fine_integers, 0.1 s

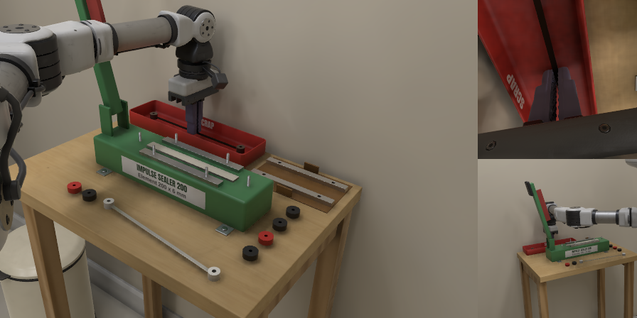R 885 147 33, -1 0 -100, -98 18 1, 5. Base. Camera 76 -327 487, 79 36 -49, 43 -90 5
88508,14688,3310,20087,-24089,-62,487,0,0,0

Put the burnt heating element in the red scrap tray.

88506,14688,2310,20089,-24097,-47,0,6,24,1
